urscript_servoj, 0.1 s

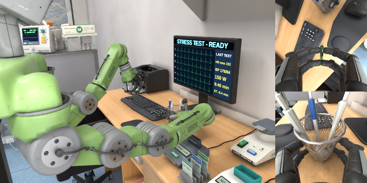R joints -16 66 -4 33 85 -88 39, 703 193 45, 8 88 -47, 100 -8 0, 72, tips 18 -45 147, 18 43 146, -18 40 147, -18 -43 147. L joints 23 12 94 32 79 -159 82, 562 366 178, 37 1 -93, -81 -49 -33, 4, tips 18 11 130, 18 -9 131, -18 -6 130, -18 6 130. Torso joints 500. Camera 87 -686 544, 40 87 -30, 90 -43 -5
servoj([-0.2729, 1.1438, -0.0758, 0.5806, 1.4888, -1.5374, 0.6888]) # right
rq_move(110) # right
set_thumb([0.018, -0.045, 0.147]) # right
set_index([0.018, 0.043, 0.146]) # right
set_middle([-0.018, 0.040, 0.147]) # right
set_ring([-0.018, -0.043, 0.147]) # right
servoj([0.4027, 0.2042, 1.6351, 0.5664, 1.3725, -2.7810, 1.4263]) # left
rq_move(246) # left
set_thumb([0.018, 0.011, 0.130]) # left
set_index([0.018, -0.009, 0.131]) # left
set_middle([-0.018, -0.006, 0.130]) # left
set_ring([-0.018, 0.006, 0.130]) # left
set_torso([0.500])

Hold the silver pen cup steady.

servoj([-0.2729, 1.1409, -0.0703, 0.5864, 1.4885, -1.5431, 0.6980]) # right
rq_move(140) # right
set_thumb([0.018, -0.036, 0.146]) # right
set_index([0.018, 0.029, 0.145]) # right
set_middle([-0.018, 0.027, 0.145]) # right
set_ring([-0.018, -0.029, 0.145]) # right
servoj([0.4130, 0.2300, 1.6398, 0.5613, 1.4631, -2.7078, 1.5157]) # left
rq_move(255) # left
set_thumb([0.018, 0.000, 0.123]) # left
set_index([0.018, 0.011, 0.117]) # left
set_middle([-0.018, 0.011, 0.118]) # left
set_ring([-0.018, -0.011, 0.118]) # left
set_torso([0.498])
